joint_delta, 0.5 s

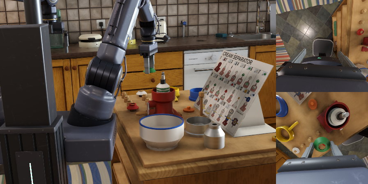R joints 3 19 -15 94 -17 63 100, 446 -369 994, 1 -1 -100, -94 35 -1, 55. L joints -36 18 1 95 -16 80 42, 374 50 1107, 0 0 -100, 0 -100 0, 110. Torso joints 510. Base. Camera -1197 -342 1328, 97 2 -26, 1 -100 -4

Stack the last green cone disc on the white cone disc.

R555358462586480525364495 L501501500499500500499500 B500500500
